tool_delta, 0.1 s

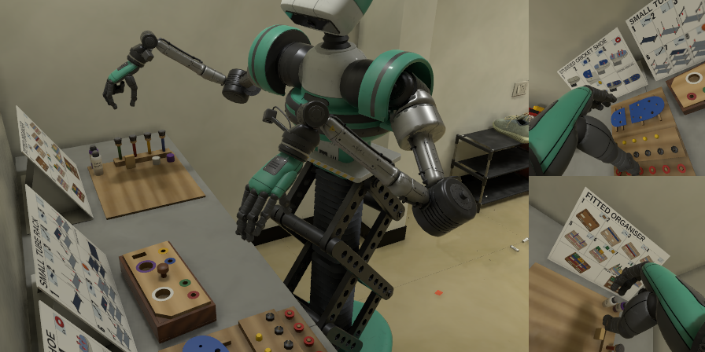R -464 549 1570, -1 100 -1, -94 -1 -34, 40, tips 15 19 124, 24 74 125, 6 75 125, -10 40 66, -22 39 60. L -2 530 833, 0 100 0, 76 0 65, 96, tips 15 12 123, 21 -106 124, 4 -106 125, -13 -107 122, -28 -104 102. Base. Camera 844, 0 46 89, 100 1 0

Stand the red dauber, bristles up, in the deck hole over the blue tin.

R463495529500499518499t500499500i500500500m500500500r500500500l500500500 L500500500 B500500500
